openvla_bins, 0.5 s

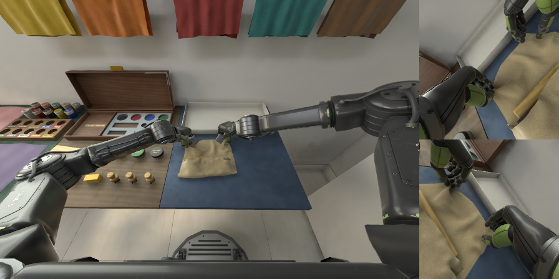R 68 8 658, 0 61 79, -47 -70 53, 22, tips 15 31 126, 21 67 127, 3 69 126, -13 69 123, -29 72 110. L -107 27 661, 0 64 77, -29 74 -61, 0, tips 16 -44 122, 21 -58 125, 4 -54 124, -12 -53 122, -27 -55 109. Base. Head 0 49. Camera 1329, 0 -66 -75

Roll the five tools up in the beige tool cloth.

128 128 127 130 128 128 114 128 124 128 128 129 127 128 129 127 128 129 128 128 129 128 128 128 128 128 128 128 0 128 128 128 128 128 128 128 128 128 128 128 128 128 128 128 128 128 128 128 128
